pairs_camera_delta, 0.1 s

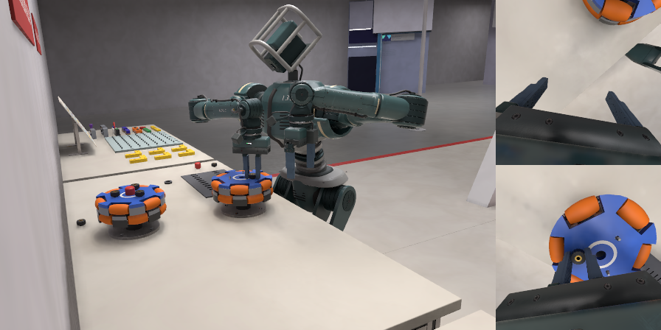R 15 31 1290, 4 97 25, -96 -4 28, 24. L 149 10 1139, 4 96 26, 56 -24 80, 110. Base. Camera 480, -4 -97 -26

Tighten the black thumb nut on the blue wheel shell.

R: position x=+1 y=+0 z=+0 rotation rx=+0.9 ry=+23.2 rz=+6.1 grip=-24 | L: position x=+0 y=+0 z=+0 | base forward=+0 left=+0 turn_left=+0.0
